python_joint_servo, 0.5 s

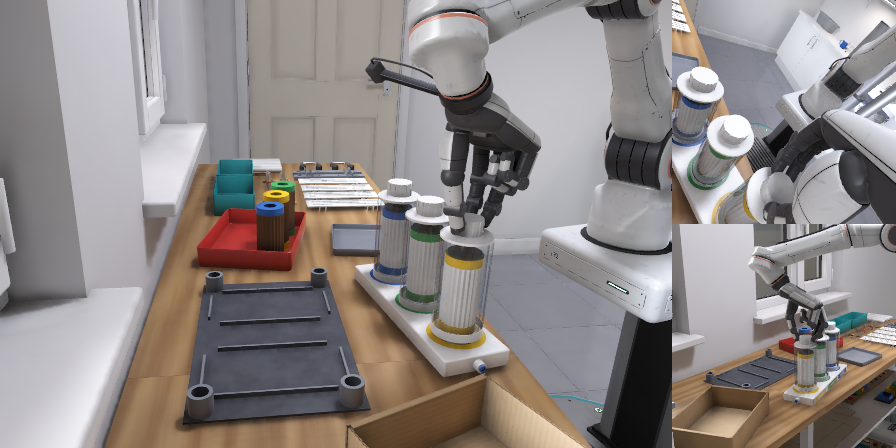R joints -18 30 76 -62 145 116, 533 116 229, -1 0 -100, -91 -42 1, 35, tips 21 37 177, 34 93 178, 9 94 178, -15 61 79, -31 59 72. Torso joints 468. Base. Camera 1004 760 484, -35 -87 -33, -93 37 3
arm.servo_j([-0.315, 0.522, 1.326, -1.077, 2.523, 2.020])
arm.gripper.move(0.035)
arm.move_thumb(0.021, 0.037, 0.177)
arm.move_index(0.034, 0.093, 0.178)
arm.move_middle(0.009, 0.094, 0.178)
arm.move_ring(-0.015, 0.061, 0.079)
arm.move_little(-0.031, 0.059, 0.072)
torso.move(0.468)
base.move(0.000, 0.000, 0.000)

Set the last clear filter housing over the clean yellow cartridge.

arm.servo_j([-0.322, 0.515, 1.331, -1.087, 2.514, 1.995])
arm.gripper.move(0.046)
arm.move_thumb(0.021, 0.030, 0.177)
arm.move_index(0.034, 0.101, 0.179)
arm.move_middle(0.009, 0.100, 0.178)
arm.move_ring(-0.015, 0.060, 0.080)
arm.move_little(-0.030, 0.059, 0.072)
